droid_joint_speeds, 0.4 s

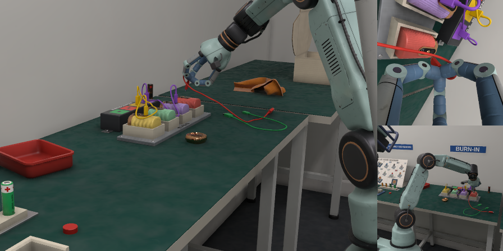R joints 46 12 90 58 49 -72, 547 -317 113, 68 6 -73, 73 -8 68, 0, tips 0 -5 132, 7 3 133, -7 3 133. Torso joints 27. Base. Camera -85 1070 381, 40 -88 -26, -91 -42 3

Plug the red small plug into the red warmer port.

[0.00, 0.00, 0.00, 0.00, 0.00, 0.00, 0.93, 0.000, -0.005, 0.006, 0.005, 0.005, 0.011, -0.008, 0.005, 0.011, 0.000, 0.000, 0.000, 0.000]
